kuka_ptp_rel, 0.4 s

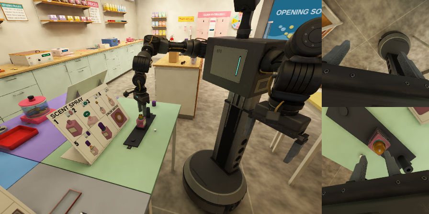R joints 99 15 -112 79 -72 11 145, 591 -159 132, 0 0 -100, 17 -99 0, 40. L joints -31 125 32 126 -69 21 149, 398 421 274, 0 0 -100, 0 -100 0, 110. Torso joints 773. Base. Camera 824 571 592, -38 -78 -49, -89 45 -1

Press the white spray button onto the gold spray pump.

R: PTP_REL {A1 0.63, A2 -2.92, A3 -3.54, A4 8.32, A5 5.52, A6 -2.19, A7 -29.26}
L: PTP_REL {A1 -0.41, A2 -0.10, A3 -0.07, A4 0.11, A5 0.24, A6 -0.48, A7 0.09}
SET_torso({t1 3.1})
